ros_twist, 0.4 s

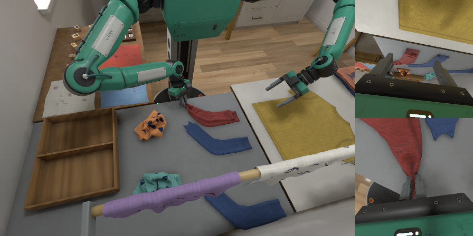R 335 -102 15, 35 22 -91, 55 -84 1, 8. L 457 295 120, 0 -64 -77, 100 0 0, 92. Base. Camera 826 -283 719, -50 15 -85, 24 97 3

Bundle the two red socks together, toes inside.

right_twist: {linear: {x: 0.031, y: 0.021, z: 0.074}, angular: {x: -0.27, y: 0.40, z: 0.10}}
right_gripper: {position: 0.006}
left_twist: {linear: {x: 0.000, y: 0.000, z: 0.000}, angular: {x: 0.00, y: 0.00, z: 0.00}}
left_gripper: {position: 0.092}
cmd_vel: {linear: {x: 0.000, y: 0.000}, angular: {z: 0.000}}
